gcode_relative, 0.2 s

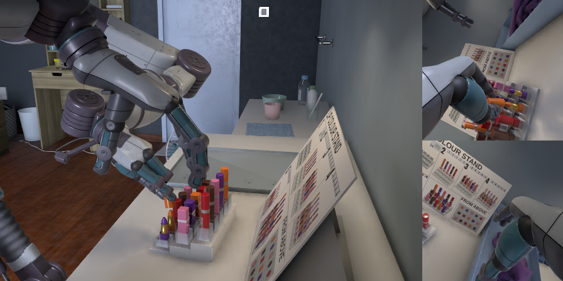R 581 -280 253, 0 0 -100, 100 0 0, 119, tips 21 -14 152, 30 130 154, 6 130 155. L 521 -47 104, 58 22 -78, -68 66 -32, 4, tips 22 -40 153, 24 -74 155, 9 -56 78. Base. Camera 793 -796 462, -22 93 -30, 97 23 0

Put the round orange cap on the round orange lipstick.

T2 G91 G1 X0.8 Y-0.4 Z-2.2 A-0.5 B0.0 C-0.5 S0.0
